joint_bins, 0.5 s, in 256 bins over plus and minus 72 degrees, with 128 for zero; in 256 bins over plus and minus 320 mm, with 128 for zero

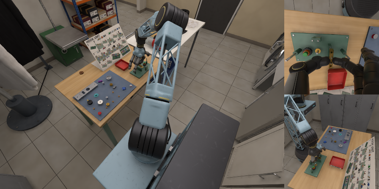R joints 69 57 31 79 -25 56 -123, 567 -576 76, 1 13 -99, 1 99 13, 5, tips 0 -16 158, 30 98 175, 0 12 160, -30 94 176. Torso joints 579. Base. Camera -15 144 863, 36 -47 -81, -80 -60 0

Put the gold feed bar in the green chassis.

127 128 127 129 127 127 129 0 128 128 128 128 128 128 128 128 128 128 128 128 128 128 128 128
